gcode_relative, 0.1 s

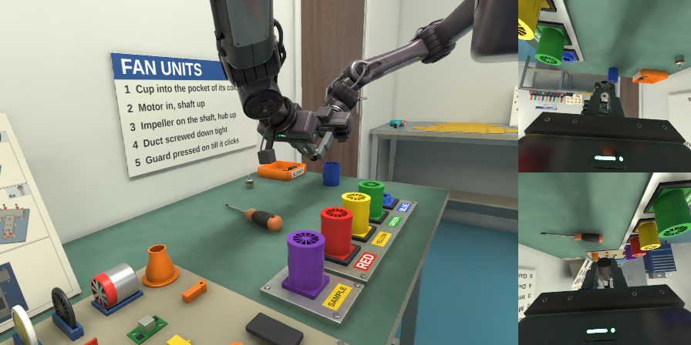R 420 -1 141, 0 82 -57, -100 0 0, 22. L 419 35 158, -1 -82 -58, 100 0 0, 14. Base. Camera 115 636 281, 57 -78 -25, -81 -58 -4

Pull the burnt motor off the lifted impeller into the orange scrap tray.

T1 G91 G1 X0.1 Y-1.5 Z-1.0 A0.0 B0.0 C0.0 S12.9
T2 G91 G1 X-0.1 Y3.2 Z2.5 A0.0 B0.0 C0.0 S6.8
